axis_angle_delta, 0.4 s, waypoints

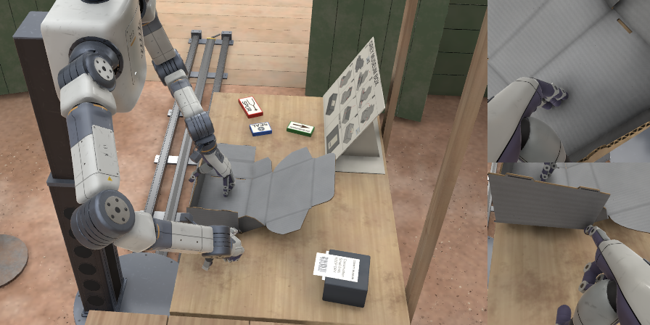R 342 -286 860, -30 5 -95, 50 86 -12, 60, tips 16 20 107, 27 146 93, 6 44 75, -10 40 66, -21 39 60. L 292 22 838, -38 3 -93, -92 7 38, 96, tips 16 9 123, 21 -106 124, 4 -104 125, -12 -107 122, -28 -104 102. Base. Camera 484 -1335 2134, -5 75 -66, 100 6 0

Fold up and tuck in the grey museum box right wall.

right position: 3.4 0.6 -0.1; rotation: 0.47 0.48 -0.74 27.2; gripper: 5.8; thumb: 0.0 -0.1 0.0; index: -0.1 -0.3 0.4; middle: 0.0 0.0 0.0; ring: 0.0 0.0 0.0; little: 0.1 0.0 0.0
left position: -0.1 0.1 -1.2; rotation: -0.01 0.99 -0.15 3.1; thumb: 0.0 -0.1 0.1; index: 0.0 0.0 0.0; middle: 0.4 -2.5 -0.6; ring: 0.0 0.0 0.0; little: 0.0 0.0 0.0
base: 0.0 0.0 0.0
